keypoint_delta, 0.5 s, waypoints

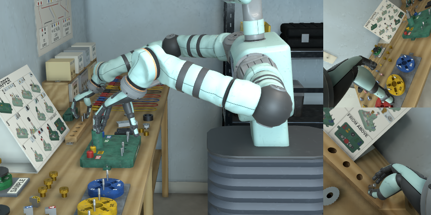R -324 575 2056, 0 100 0, -100 0 7, 23, tips 13 21 104, 20 57 105, 6 57 105. L -113 392 1263, 0 100 0, 91 0 -41, 81, tips 13 10 103, 18 -89 104, 3 -90 105. Base. Camera 617, 0 26 97, 100 1 0

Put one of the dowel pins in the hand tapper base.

R500499500491501501510501500t500504500i500494500m500495500 L500500500t500500500 B500500500
